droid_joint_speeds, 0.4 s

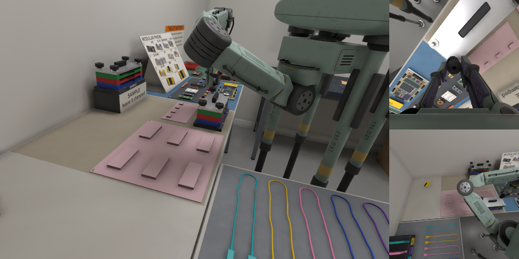R joints 2 112 64 125 -122 -96 -44, 329 -321 134, 0 -1 -100, 100 0 0, 29. Torso joints 605. Base. Camera 867 466 381, -45 -76 -46, -88 47 9

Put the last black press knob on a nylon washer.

[0.01, 0.01, -0.17, 0.25, -0.15, 0.05, -0.99, 0.82, 0.001, 0.000, 0.000, 0.000]
